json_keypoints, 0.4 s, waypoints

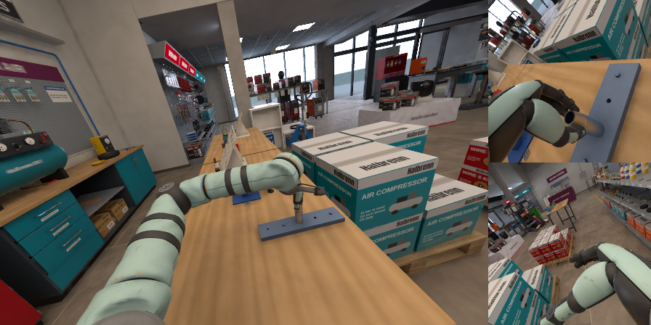R 385 -243 340, 73 58 -36, 57 -81 -14, 81, tips 13 -10 103, 18 89 104, 3 90 105. L 578 307 82, 0 0 -100, -91 -42 0, 18, tips 13 -24 104, 20 -55 105, 5 -54 105. Base. Head 47 12. Camera 203 68 438, 59 72 -37, 71 -68 -19
{"right": {"points": [297.1, -312.7, 383.9, 356.0, -202.7, 347.0, 413.5, -284.2, 333.3], "thumb": [12.6, -10.3, 103.3], "index": [17.8, 89.0, 104.3], "middle": [3.4, 89.6, 105.3]}, "left": {"points": [578.2, 306.4, 201.7, 561.4, 298.6, 81.6, 595.4, 314.5, 81.7], "thumb": [12.6, -24.2, 104.0], "index": [20.5, -54.8, 105.4], "middle": [4.6, -53.8, 104.8]}, "base": [0.0, 0.0, 0.000], "head": [0.823, 0.206]}

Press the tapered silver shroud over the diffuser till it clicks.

{"right": {"points": [297.0, -312.6, 383.8, 355.9, -202.6, 347.0, 413.4, -284.1, 333.3]}, "left": {"points": [578.4, 305.8, 215.0, 568.4, 301.2, 94.9, 588.8, 310.7, 95.0], "thumb": [13.9, -33.5, 101.7], "index": [19.4, -48.7, 103.9], "middle": [4.6, -50.2, 103.6]}}
